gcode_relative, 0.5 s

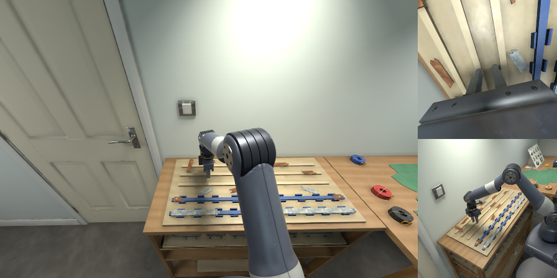R 559 224 60, -1 0 -100, -98 -18 1, 26. Base. Camera 28 163 674, 80 8 -59, 10 -99 0

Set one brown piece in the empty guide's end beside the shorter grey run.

G91 G1 X101.8 Y11.6 Z-5.0 A-0.2 B0.1 C2.1 S25.7
